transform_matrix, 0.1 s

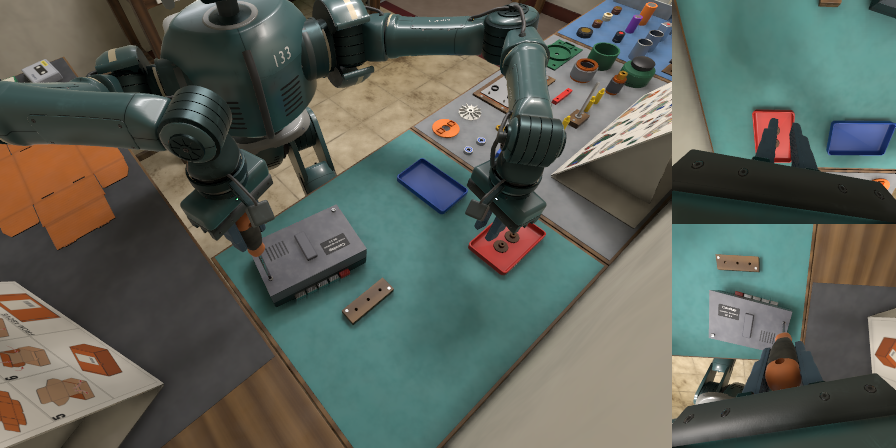R 416 -103 212, 0 1 -100, 54 -84 -1, 31. L 512 285 111, 0 0 -100, -100 -9 0, 18. Base. Camera 756 -77 676, -53 18 -83, 39 92 -5
right matrix: 0.842 0.539 0.004 0.416 0.539 -0.842 0.013 -0.103 0.011 -0.009 -1.000 0.212; gripper: 0.031
left matrix: 0.090 -0.996 -0.002 0.512 -0.996 -0.090 0.001 0.285 -0.001 0.002 -1.000 0.111; gripper: 0.018
base: 0.000 0.000 0.000

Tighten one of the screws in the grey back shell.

right matrix: 0.999 0.051 0.011 0.415 0.051 -0.999 0.008 -0.100 0.011 -0.008 -1.000 0.210; gripper: 0.001
left matrix: 0.090 -0.996 -0.003 0.512 -0.996 -0.090 0.000 0.285 -0.001 0.003 -1.000 0.111
